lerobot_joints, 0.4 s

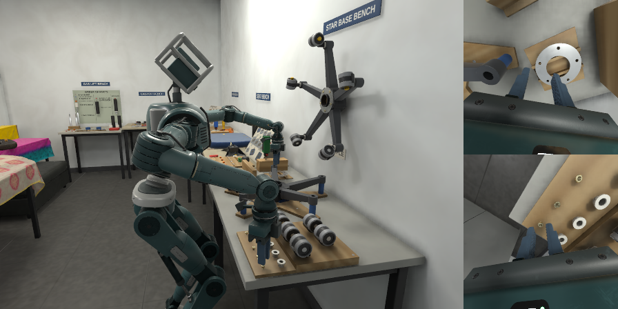R joints 81 107 -103 111 -95 68 -137, 259 -531 39, 1 0 -100, 62 78 1, 20. L joints 94 37 -109 68 -80 77 -5, 571 273 86, -1 0 -100, 57 82 -1, 41. Torso joints 343. Base. Camera 53 -1190 500, 17 96 -23, 99 -17 0
{"right_j1.pos": 80.9, "right_j2.pos": 107.2, "right_j3.pos": -102.8, "right_j4.pos": 110.6, "right_j5.pos": -95.2, "right_j6.pos": 68.4, "right_j7.pos": -137.3, "right_grip.pos": 19, "left_j1.pos": 94.1, "left_j2.pos": 37.0, "left_j3.pos": -108.5, "left_j4.pos": 68.4, "left_j5.pos": -80.5, "left_j6.pos": 76.7, "left_j7.pos": -5.0, "left_grip.pos": 37, "t1.pos": 342.6, "forward.pos": 0.0, "left.pos": 0.0, "turn_left.pos": 0.0}

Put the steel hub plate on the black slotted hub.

{"right_j1.pos": 80.8, "right_j2.pos": 107.2, "right_j3.pos": -102.8, "right_j4.pos": 110.6, "right_j5.pos": -95.2, "right_j6.pos": 68.3, "right_j7.pos": -137.4, "right_grip.pos": 19, "left_j1.pos": 91.2, "left_j2.pos": 36.0, "left_j3.pos": -108.8, "left_j4.pos": 65.8, "left_j5.pos": -81.5, "left_j6.pos": 74.1, "left_j7.pos": -6.2, "left_grip.pos": 37, "t1.pos": 342.7, "forward.pos": 0.0, "left.pos": 0.0, "turn_left.pos": 0.0}
